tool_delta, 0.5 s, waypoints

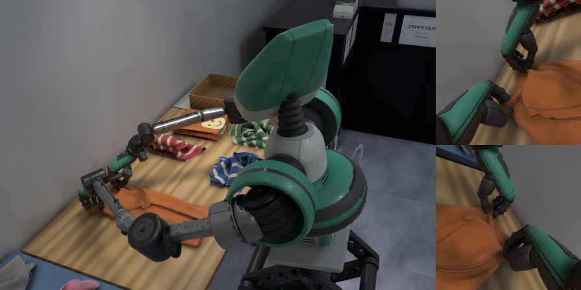R -365 963 1226, 0 100 0, -98 0 -20, 0, tips 18 50 119, 22 62 126, 4 57 124, -13 54 122, -28 56 109. L -418 964 1111, -1 100 1, 48 1 -88, 0, tips 17 -46 120, 21 -60 125, 5 -58 125, -13 -53 122, -28 -55 110. Base. Camera 978, -1 55 84, 100 3 0

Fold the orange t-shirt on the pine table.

R504494485501500501500t501521488i498478492m500492497r500499500l500499500 L503507485499500500500t503476487i499521492m500510496r500500500l500501500 B500500500
